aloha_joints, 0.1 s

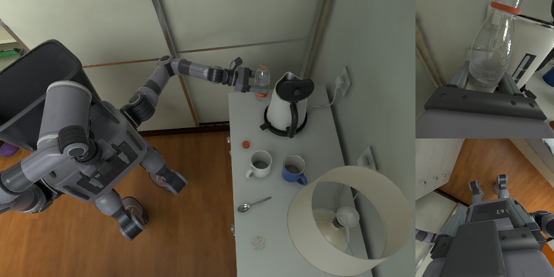R joints 156 1 -104 71 -24 103 -111, 279 18 1089, 0 0 -100, 0 -100 0, 94. L joints 116 126 -100 118 -143 42 44, 340 685 898, 77 59 -24, 61 -79 1, 61. Torso joints 162. Camera 773 87 1843, -41 24 -88, 70 70 -13
[2.031, 2.200, -1.750, 2.052, -2.492, 0.736, 0.764, 0.65, 2.729, 0.022, -1.807, 1.235, -0.418, 1.803, -1.931, 1.00, 0.162]

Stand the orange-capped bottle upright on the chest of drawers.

[2.042, 2.213, -1.790, 2.053, -2.531, 0.713, 0.786, 0.57, 2.729, 0.023, -1.806, 1.237, -0.418, 1.803, -1.931, 1.00, 0.162]
